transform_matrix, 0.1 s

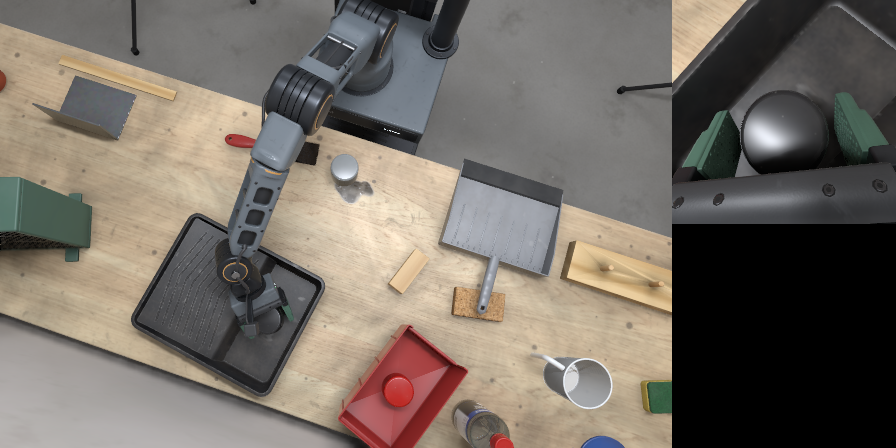R 706 -3 38, 51 47 -72, 67 -74 -1, 82. Camera 628 126 1173, -15 -5 -99, -32 95 0
matrix: 0.537 0.673 0.509 0.706 0.480 -0.740 0.471 -0.003 0.694 -0.009 -0.720 0.038; gripper: 0.082

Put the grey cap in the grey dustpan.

matrix: 0.527 0.679 0.511 0.702 0.483 -0.734 0.478 -0.007 0.700 -0.005 -0.715 0.047
